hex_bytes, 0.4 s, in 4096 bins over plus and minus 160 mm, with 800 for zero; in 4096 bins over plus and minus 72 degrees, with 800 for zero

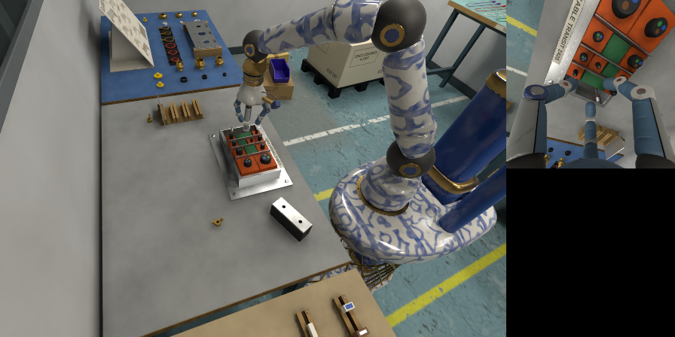R 26 584 685, -3 100 -4, -94 -4 -33, 44, tips 0 -30 147, 26 15 147, -26 15 147. Base. Camera 705, 5 77 64, 100 -7 0

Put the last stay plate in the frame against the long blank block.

800800800800800800B02800800800800800800800800800800782800
